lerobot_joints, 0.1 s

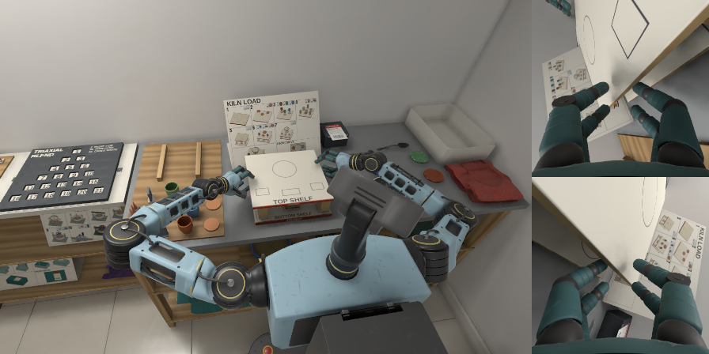R joints 54 58 -55 99 91 -38 -21, 608 -160 104, 58 65 -50, 33 37 87, 32, tips 19 -24 131, 19 25 131, -19 24 131, -19 -24 131. L joints 107 66 -121 112 -71 14 160, 561 155 104, 57 -65 -50, -34 37 -87, 30, tips 19 23 131, 19 -23 131, -19 -23 131, -19 23 131. Torso joints 638. Base. Camera -215 218 918, 69 -12 -72, -16 -99 2
{"right_j1.pos": 53.8, "right_j2.pos": 57.5, "right_j3.pos": -54.9, "right_j4.pos": 99.4, "right_j5.pos": 90.7, "right_j6.pos": -38.2, "right_j7.pos": -21.4, "right_grip.pos": 29, "right_thumb_x.pos": 18.7, "right_thumb_y.pos": -24.1, "right_thumb_z.pos": 130.9, "right_index_x.pos": 18.6, "right_index_y.pos": 24.5, "right_index_z.pos": 130.8, "right_middle_x.pos": -18.6, "right_middle_y.pos": 24.3, "right_middle_z.pos": 130.8, "right_ring_x.pos": -18.6, "right_ring_y.pos": -24.4, "right_ring_z.pos": 131.4, "left_j1.pos": 107.5, "left_j2.pos": 66.4, "left_j3.pos": -121.3, "left_j4.pos": 111.9, "left_j5.pos": -71.3, "left_j6.pos": 14.1, "left_j7.pos": 160.4, "left_grip.pos": 27, "left_thumb_x.pos": 18.8, "left_thumb_y.pos": 23.5, "left_thumb_z.pos": 131.2, "left_index_x.pos": 18.6, "left_index_y.pos": -22.6, "left_index_z.pos": 130.9, "left_middle_x.pos": -18.6, "left_middle_y.pos": -22.7, "left_middle_z.pos": 131.2, "left_ring_x.pos": -18.6, "left_ring_y.pos": 22.8, "left_ring_z.pos": 131.1, "t1.pos": 638.0, "forward.pos": 0.0, "left.pos": 0.0, "turn_left.pos": 0.0}

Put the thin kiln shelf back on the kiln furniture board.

{"right_j1.pos": 53.3, "right_j2.pos": 58.8, "right_j3.pos": -56.3, "right_j4.pos": 105.8, "right_j5.pos": 83.9, "right_j6.pos": -36.5, "right_j7.pos": -12.8, "right_grip.pos": 29, "right_thumb_x.pos": 18.7, "right_thumb_y.pos": -24.2, "right_thumb_z.pos": 130.6, "right_index_x.pos": 18.6, "right_index_y.pos": 25.0, "right_index_z.pos": 130.9, "right_middle_x.pos": -18.6, "right_middle_y.pos": 24.4, "right_middle_z.pos": 131.1, "right_ring_x.pos": -18.6, "right_ring_y.pos": -24.7, "right_ring_z.pos": 131.3, "left_j1.pos": 110.9, "left_j2.pos": 59.1, "left_j3.pos": -126.0, "left_j4.pos": 109.7, "left_j5.pos": -76.4, "left_j6.pos": 10.0, "left_j7.pos": 170.0, "left_grip.pos": 27, "left_thumb_x.pos": 18.8, "left_thumb_y.pos": 23.5, "left_thumb_z.pos": 131.2, "left_index_x.pos": 18.6, "left_index_y.pos": -22.7, "left_index_z.pos": 131.0, "left_middle_x.pos": -18.6, "left_middle_y.pos": -23.0, "left_middle_z.pos": 131.2, "left_ring_x.pos": -18.6, "left_ring_y.pos": 23.2, "left_ring_z.pos": 131.2, "t1.pos": 638.0, "forward.pos": 0.0, "left.pos": -0.1, "turn_left.pos": 0.0}
